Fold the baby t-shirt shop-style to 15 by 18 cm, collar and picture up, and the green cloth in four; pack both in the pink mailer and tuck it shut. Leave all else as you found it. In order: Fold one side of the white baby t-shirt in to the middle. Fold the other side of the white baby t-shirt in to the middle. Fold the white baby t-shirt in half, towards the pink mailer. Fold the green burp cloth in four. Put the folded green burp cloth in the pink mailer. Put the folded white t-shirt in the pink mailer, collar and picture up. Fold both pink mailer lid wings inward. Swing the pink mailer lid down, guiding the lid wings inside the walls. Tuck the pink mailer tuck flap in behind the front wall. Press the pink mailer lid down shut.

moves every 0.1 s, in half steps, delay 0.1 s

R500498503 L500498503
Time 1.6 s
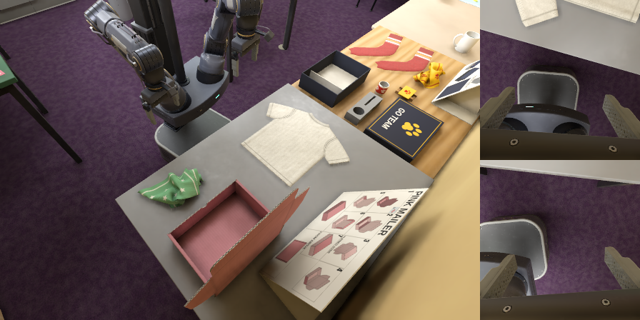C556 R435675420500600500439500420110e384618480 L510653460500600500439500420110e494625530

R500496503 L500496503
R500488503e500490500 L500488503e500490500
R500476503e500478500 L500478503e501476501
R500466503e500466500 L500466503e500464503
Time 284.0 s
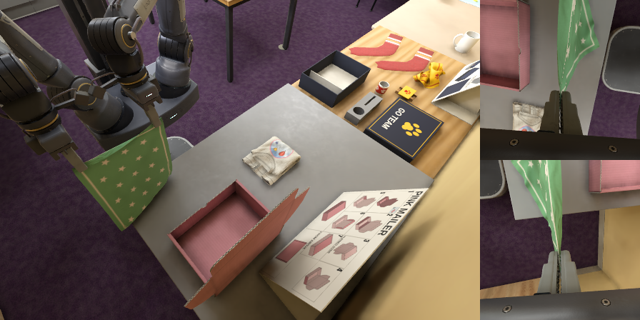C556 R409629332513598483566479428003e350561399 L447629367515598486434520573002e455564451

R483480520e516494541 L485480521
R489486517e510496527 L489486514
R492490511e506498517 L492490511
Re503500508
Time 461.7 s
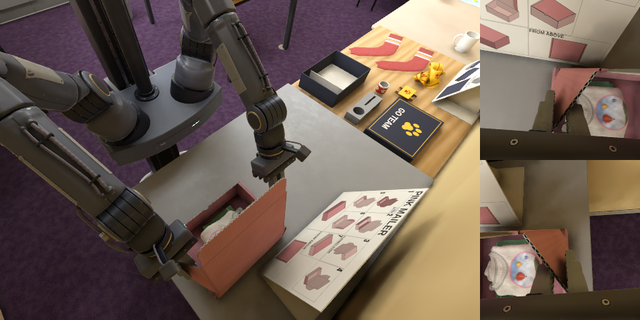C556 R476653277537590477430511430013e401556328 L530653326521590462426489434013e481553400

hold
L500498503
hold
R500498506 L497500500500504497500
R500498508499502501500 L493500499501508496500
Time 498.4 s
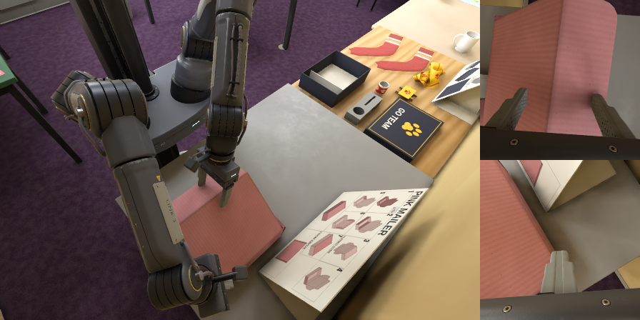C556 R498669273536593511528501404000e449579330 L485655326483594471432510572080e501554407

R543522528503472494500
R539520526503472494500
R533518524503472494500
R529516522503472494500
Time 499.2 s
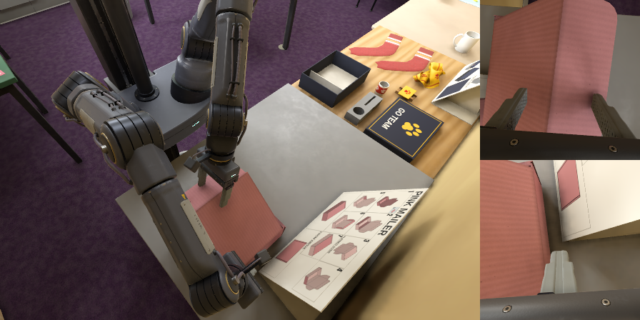C556 R512677281535589530563502422000e452594325 L485655326483594471432510572080e501554407

hold
hold
hold
R503508508
R509518517
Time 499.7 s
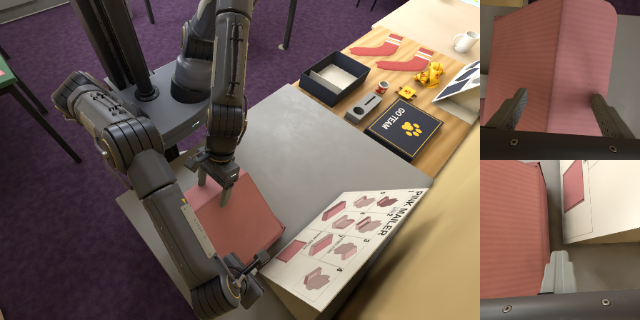C556 R512677282535588532566501425000e452595324 L485655326483594471432510572080e501554407

R514528525
R516536529
R515536528
R513530527
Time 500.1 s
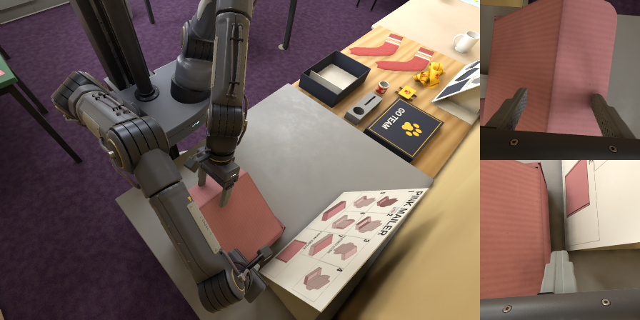C556 R515683286535588532566501425000e454597325 L485655326483594471432510572080e501554407

R509522520
R504514515
R500510511
R500508511
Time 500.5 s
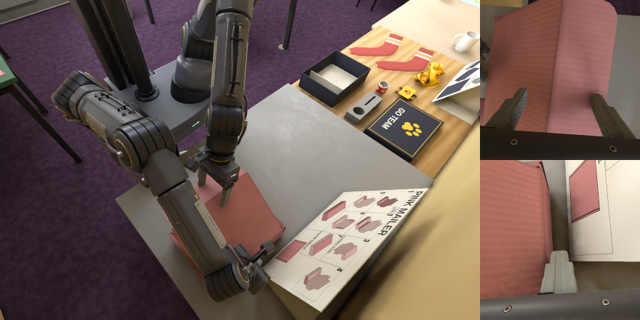C556 R517688289535588532566501425000e456598327 L485655326482594471432510572080e501554407

R500506508
R500502506
L500502500
L501504499501500499503
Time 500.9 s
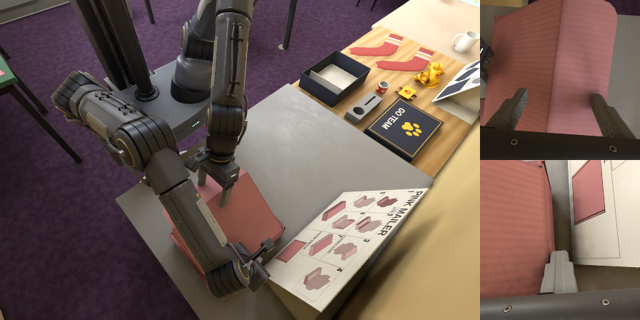C556 R517690291535588532566501425000e457598328 L485655326483594471432510572080e501554407

L503508494501500496500
L503510494500500494504
L503514497500498494500
L503516497500498494503
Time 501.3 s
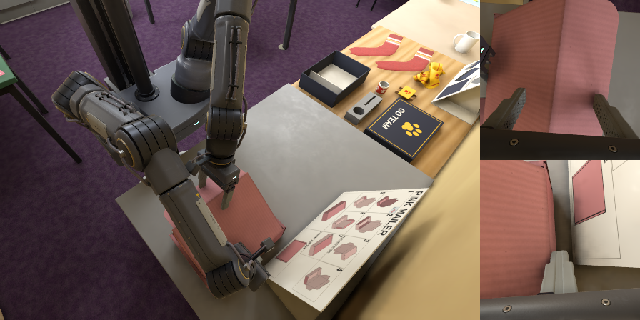C556 R517690291535588532566501425000e457598328 L485657325484595472432510573084e500555405

L503518497498498493500
L504518496
L504520496498500493500
L507520496498498493505
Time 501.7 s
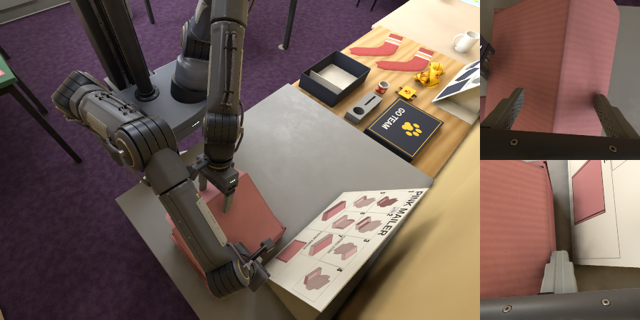C556 R517690291535588532566501425000e457598327 L486660324488595472432513572088e498556403

L506518494498498493500
L506518494498498493500
L507520493498500493500
L507518493498500493500
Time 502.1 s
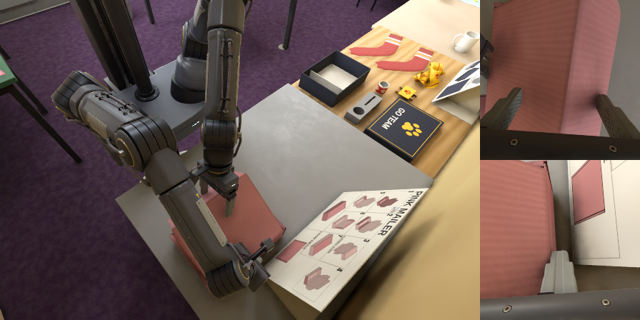C556 R517690291535588532566501425000e457598327 L487664323492596472431516571093e496557400

L507516493498500493500
L506516494498498493503
L507514493497498494500
L507514493497498494500
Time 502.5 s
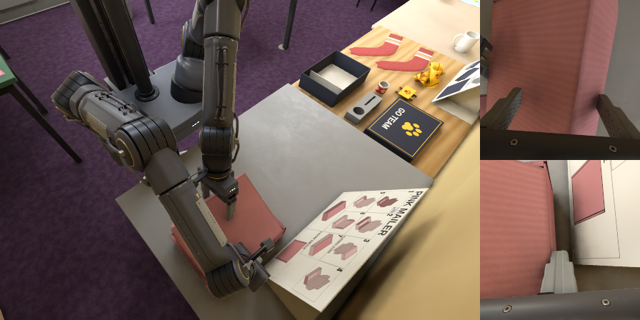C556 R517690291535588532566501425000e457598328 L488668322496596472432518571093e493559397

L507512493497500494500
L506510494498500493500
L506506494
L504506496
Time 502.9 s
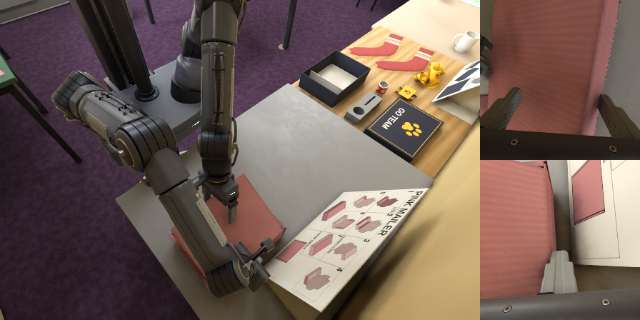C556 R517690291535588532566501425000e457598328 L489670320500596472432521571096e492560395

L504504499497500497500
hold
hold
hold
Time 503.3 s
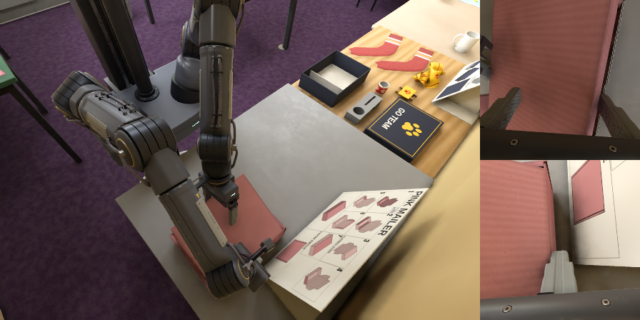C556 R517690291535588531566501425000e457598328 L490671320501596471432522570096e491561394

L500500500
L500504500
L500508500497498497500
L500510503
L500512503499500496500
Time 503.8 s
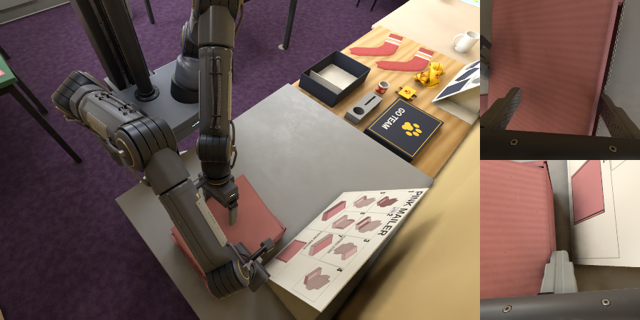C556 R517690291535588531566501425000e457598327 L490672320502596471432522570096e490561393

L500512503499500496500
L499512501497500494500
L499512501
L499512501496500496500
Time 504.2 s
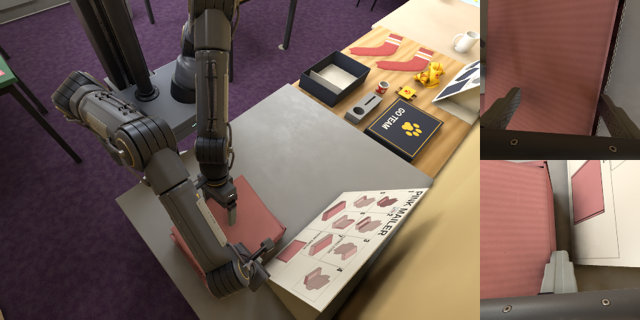C556 R517690291535588531566501425000e457598327 L489675321504595471433524570096e488562392

L499512501
L499510501497498497500
L500510500499498496500
L500510500
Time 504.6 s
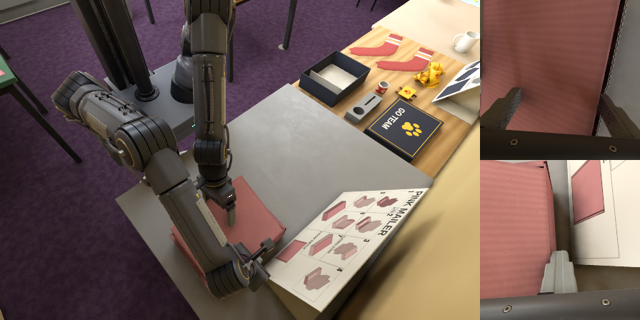C556 R517690291535588531566501425000e457598328 L489677321506595470433526569096e486562391

L500510500497500497500
L500508503497500497500
L500506503
L501506501497498497500
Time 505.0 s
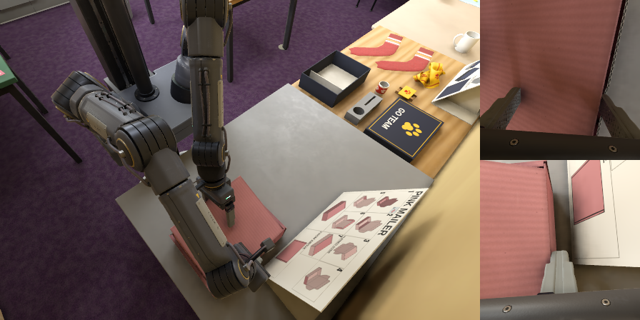C556 R517690291535588531566501425000e457598328 L489679321507595469433528569096e484563390

hold
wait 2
L500502500500500500497
L500504500500500503500
L499506501500500506500
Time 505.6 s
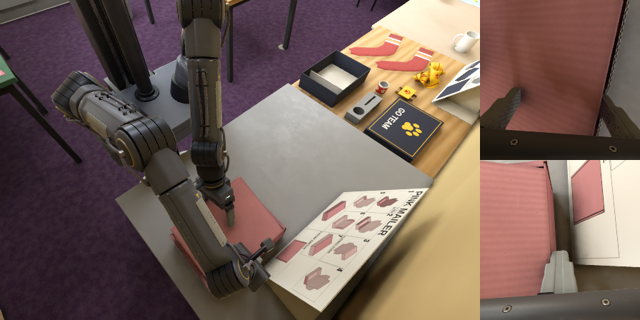C556 R517690291535588531566500425000e457598327 L489680321508594468433529569097e483563389

L500508503503500508500
L499508504506502508500
L500508503506500508500
L497508503504500510500
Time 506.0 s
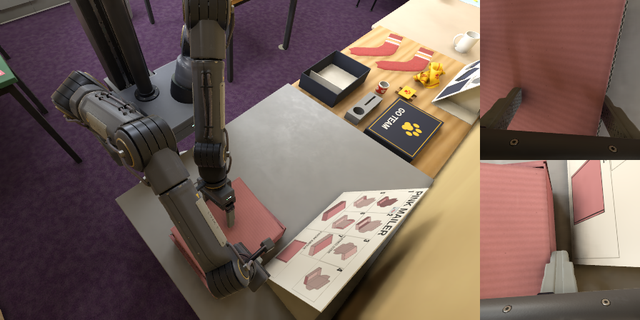C556 R517690291535588531566500425000e457598327 L489681321505595469433526569094e486564389

L497506503504500510504
L496504504507500510500e525510497
L497502506509500511508
L496504507509500511500
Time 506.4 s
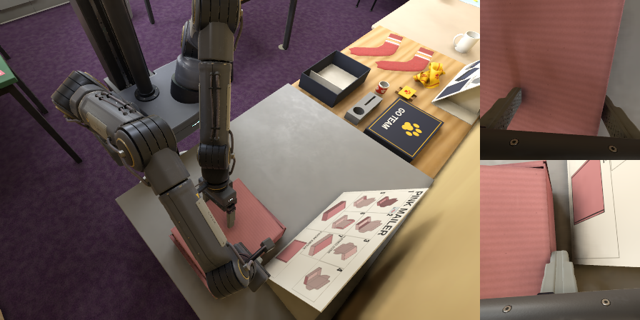C556 R517690291535588531566500425000e457598327 L488682321501596471432522570094e490566389

L496504507506500511500
hold
L496500504
hold
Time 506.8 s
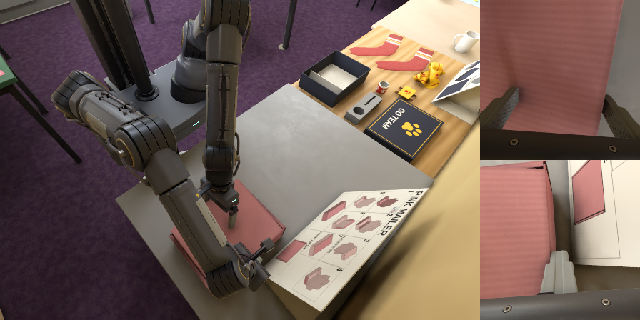C556 R517690291535588532566501425000e457598327 L488682322494597475431514571102e495567389

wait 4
L497502503501500501500
L496504504503500503505
L496506507504500504500
L496508507504500504507
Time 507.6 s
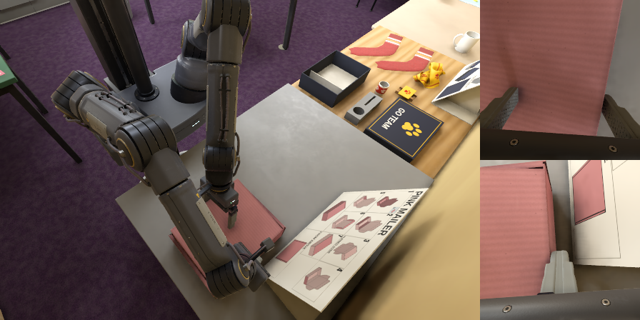C556 R517690291535588532566501425000e457598327 L488682322494597476431513571103e495567389

L496508507504500504500
L497508506504500504500
L497508506504500504500
L499508504504500504500
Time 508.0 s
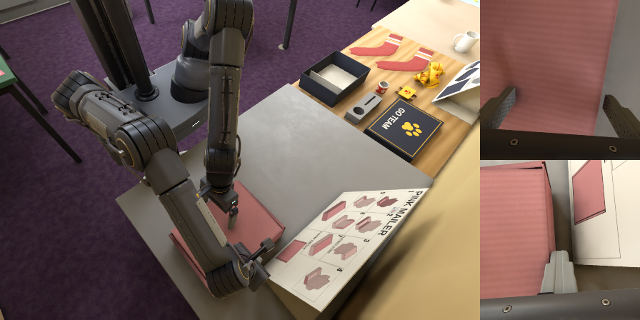C556 R517690291535588532566501425000e457598327 L487684323492597478431510571110e497569389

L497508503504500504500
L497508503504500504500
L497508503504500504500
hold
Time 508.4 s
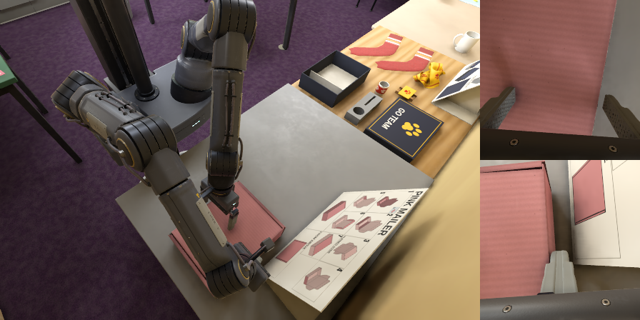C556 R517690291535588532566501425000e457598327 L487685323489598481431507572110e498570388

L499506501503500503500
hold
hold
hold
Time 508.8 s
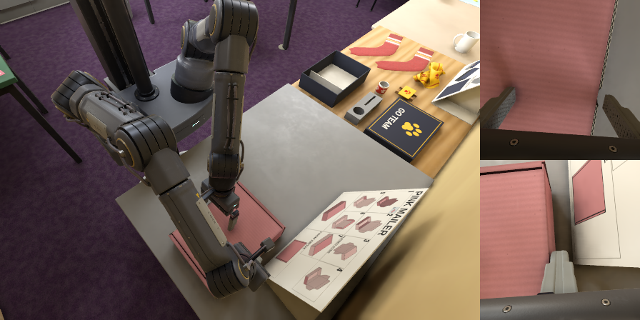C556 R517690291535588532566501425000e457598327 L487686323488598482431505572110e499571387

R500492500 L500496503
R501484496 L500490503
R500474492 L499482501
R496470490499500501510 L499476501
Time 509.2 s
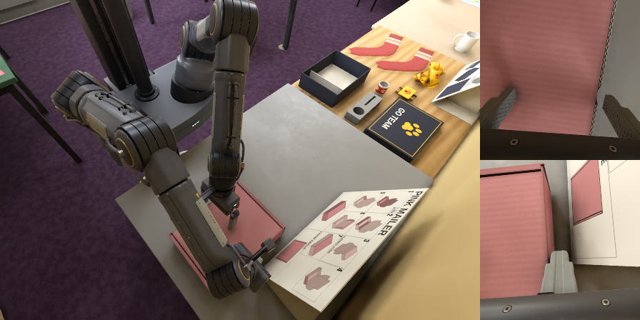C556 R517688290535588532566501425000e457598327 L487685323488598483431504572110e499571388

R487466490499504501508 L500472506
R479466490499508501512 L503472511499502501496
R469462486497510503500 L506466517
R460458484497508503508 L512464522499500501494
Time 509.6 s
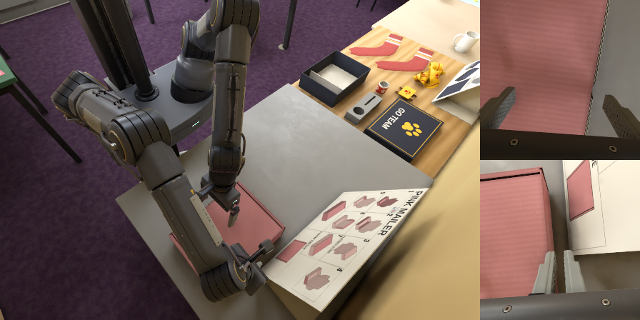C556 R514682287535589530563501423007e455594328 L487680325487598482431504572110e500568390

R453456482497508503500 L513462527499500501500
R450458482499510504516e472460498 L515464528
R455462484499510504500 L513466527500502503500
R459468485497510503506 L512472525500502503496
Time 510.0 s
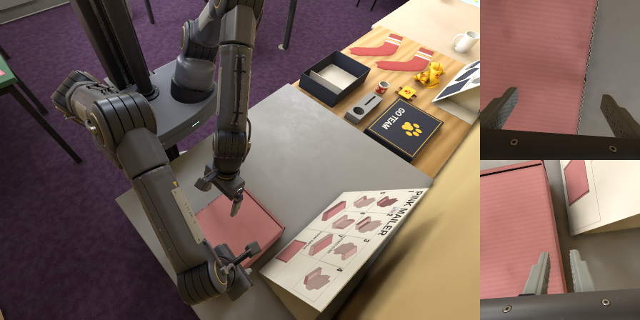C556 R506674284535590526559501419025e451584329 L489673329486597481431504572104e502562397

R469476489497510503500 L509480520
R479482493497508503500 L506484514
R490492499499504501500 L502492507499500501500
hold
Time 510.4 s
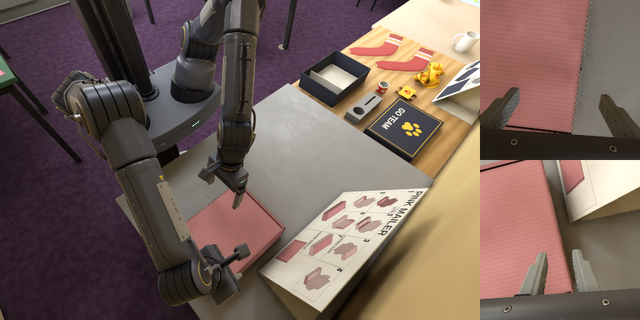C556 R499669281535591522553501415031e447578329 L491669333485597481432503573100e504559402

hold
hold
R494494503500504503508 L503496508501500499500
R486490503500506506517 L504490515501498499503
R473482505500506508500 L510484527501498499500
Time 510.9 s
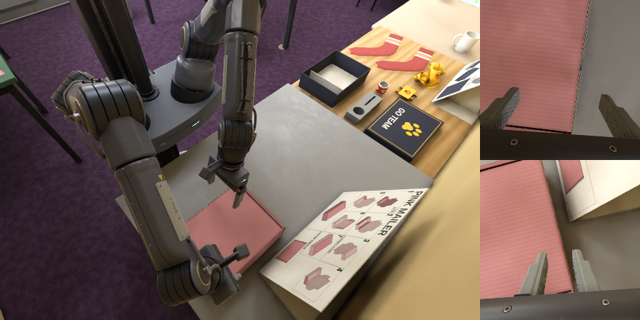C556 R499669281535591522553501415031e447578330 L492669333484597481432503573100e505559403

R462476508500506508526 L515478537503498500500
R452468509500508506500 L520474548503498500500
R444464509500508506521 L522468555503498500504
R437462511499506507500 L523464559503498500500
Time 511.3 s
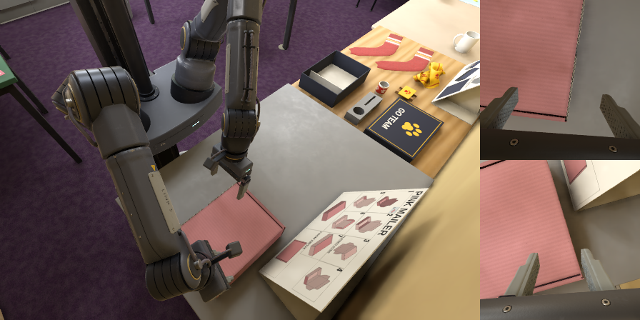C556 R493665282531593521548504412052e445572333 L494665339485597483431502572103e506555409

R431458511500506508509 L528460563503496500500
R427454512502506507500 L531460569
R427456512502508507509 L531460569504498499500
R425454511500508508500 L529460570504498499500
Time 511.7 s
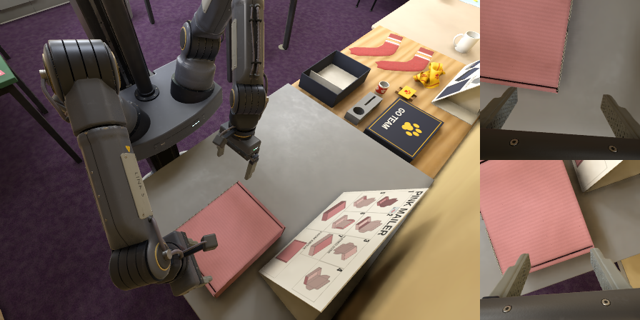C556 R479656283527594519543506410075e439563337 L500657352485598484429501570105e507549422

R429456512500506508509 L528460566504498499503
R434460511500506508500 L526464562503498500500
R441464509502506507509e486478523 L523468556503498500504
R448468508500506506500e495482523 L520472551503498500500
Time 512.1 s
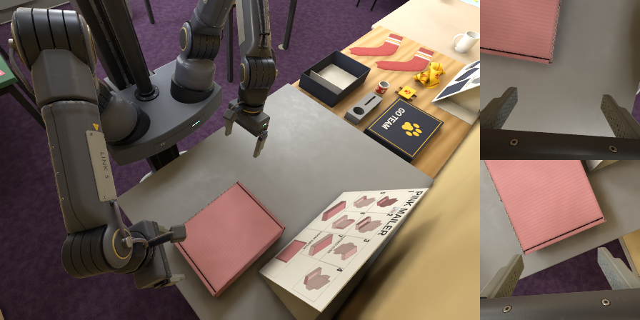C556 R464647285523596518538508408093e432555342 L506649366486598486428500570108e506545436

R456472508499508507508e502488521 L518476542503498500500
R466480506500508508500e503492517 L512482531503498500500
R480486503500506508500 L506488520503498497500
R490494502 L503494511501498499500
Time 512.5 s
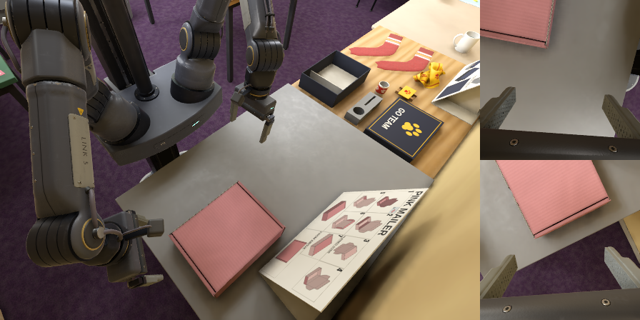C556 R455642287519597516532509406110e431552347 L510644374486598487427499568109e504542445

R496498501
hold
R499498501
hold
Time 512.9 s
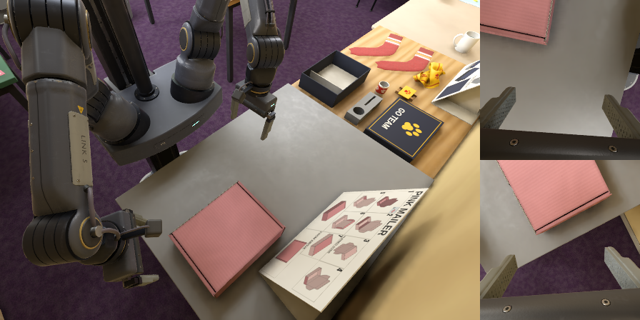C556 R454641286517597516531510405110e431552347 L510644376487598488426499568109e504542447

hold
hold
hold
hold
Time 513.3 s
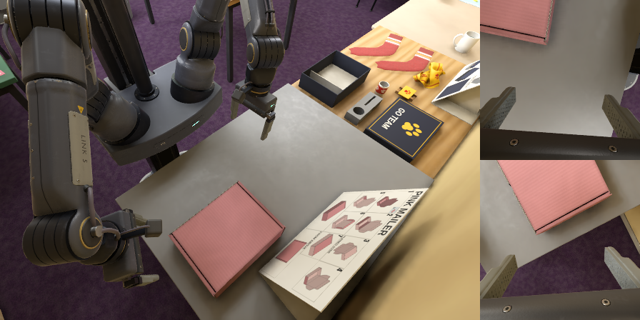C556 R454641286517597516531510406110e431552347 L510644376487598488426499568109e504542447

hold
hold
